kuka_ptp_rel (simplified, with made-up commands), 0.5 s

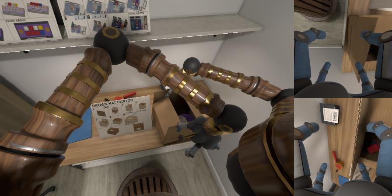R joints 70 76 -94 124 57 -78 -84, 668 -318 300, 42 4 -91, -70 66 -29, 169, tips 0 -95 178, 95 0 179, 0 94 179, -95 -1 179. L joints -23 102 -104 113 90 -79 5, 266 -283 326, 14 1 -99, 64 76 10, 130, tips 0 75 179, 75 0 179, 0 -75 179, -75 0 179. Torso joints 448. Base. Camera 111 -19 906, 61 -11 -78, -18 -98 0

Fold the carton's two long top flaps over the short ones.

R: PTP_REL {A1 -0.04, A2 -3.55, A3 -4.72, A4 -3.02, A5 -5.29, A6 3.22, A7 -0.85}
R: GRIP(169.7)
L: PTP_REL {A1 -0.86, A2 -1.58, A3 -2.35, A4 -2.01, A5 -1.86, A6 1.55, A7 -0.77}
L: GRIP(130.9)
